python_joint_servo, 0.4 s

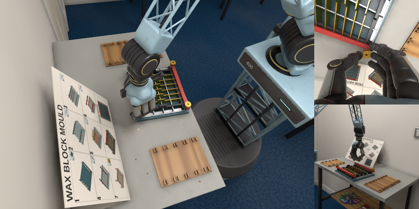R joints 31 36 25 114 -26 35 -83, 643 -118 894, 0 -1 -100, -7 100 -1, 21, tips 0 -23 176, 30 16 177, 0 21 179, -30 16 177. Torso joints 505. Camera 836 243 1610, -32 -40 -86, -88 46 11
arm.servo_j([0.543, 0.630, 0.433, 1.991, -0.456, 0.617, -1.448])
arm.gripper.move(0.021)
arm.move_thumb(0.000, -0.023, 0.176)
arm.move_index(0.030, 0.016, 0.177)
arm.move_middle(0.000, 0.021, 0.179)
arm.move_ring(-0.030, 0.016, 0.177)
torso.move(0.505)

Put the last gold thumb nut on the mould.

arm.servo_j([0.535, 0.647, 0.441, 2.002, -0.478, 0.594, -1.477])
arm.gripper.move(0.006)
arm.move_thumb(0.000, -0.020, 0.175)
arm.move_middle(0.000, 0.014, 0.176)
arm.move_ring(-0.030, 0.015, 0.177)
